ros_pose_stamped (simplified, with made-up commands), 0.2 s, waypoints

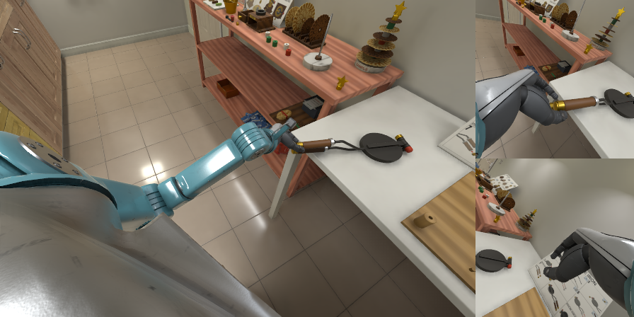R 624 -240 290, 49 11 -87, 84 19 50, 12, tips 15 28 124, 15 67 126, 6 44 74. L 572 150 67, 49 -66 -56, -68 -70 23, 19, tips 15 -23 124, 15 -71 125, 6 -43 73. Base. Head 38 52. Camera 140 46 521, 48 37 -79, 62 -79 0
right_pose: {position: {x: 0.6241, y: -0.2403, z: 0.2899}, orientation: {x: 0.601, y: 0.756, z: 0.202, w: 0.161}}
right_gripper: {position: 0.0122}
right_thumb: {thumb_x: 0.0149, thumb_y: 0.0281, thumb_z: 0.1241}
right_index: {index_x: 0.0150, index_y: 0.0671, index_z: 0.1260}
right_middle: {middle_x: 0.0061, middle_y: 0.0435, middle_z: 0.0741}
left_pose: {position: {x: 0.5723, y: 0.1504, z: 0.0666}, orientation: {x: 0.837, y: -0.284, z: 0.385, w: 0.265}}
left_gripper: {position: 0.0191}
left_thumb: {thumb_x: 0.0154, thumb_y: -0.0227, thumb_z: 0.1243}
left_index: {index_x: 0.0152, index_y: -0.0706, index_z: 0.1253}
left_middle: {middle_x: 0.0064, middle_y: -0.0432, middle_z: 0.0734}
base: {forward: 0.0000, left: 0.0000, turn_left: 0.000}
head: {pan: 0.663, tilt: 0.915}

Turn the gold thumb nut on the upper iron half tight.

right_pose: {position: {x: 0.6240, y: -0.2407, z: 0.2900}, orientation: {x: 0.601, y: 0.756, z: 0.202, w: 0.161}}
right_gripper: {position: 0.0123}
right_thumb: {thumb_x: 0.0149, thumb_y: 0.0280, thumb_z: 0.1248}
right_index: {index_x: 0.0156, index_y: 0.0668, index_z: 0.1260}
right_middle: {middle_x: 0.0060, middle_y: 0.0439, middle_z: 0.0740}
left_pose: {position: {x: 0.5719, y: 0.1495, z: 0.0655}, orientation: {x: 0.833, y: -0.170, z: 0.286, w: 0.442}}
left_gripper: {position: 0.0194}
left_thumb: {thumb_x: 0.0154, thumb_y: -0.0221, thumb_z: 0.1245}
left_index: {index_x: 0.0149, index_y: -0.0700, index_z: 0.1256}
left_middle: {middle_x: 0.0064, middle_y: -0.0432, middle_z: 0.0744}
base: {forward: 0.0001, left: -0.0002, turn_left: 0.000}
head: {pan: 0.664, tilt: 0.915}
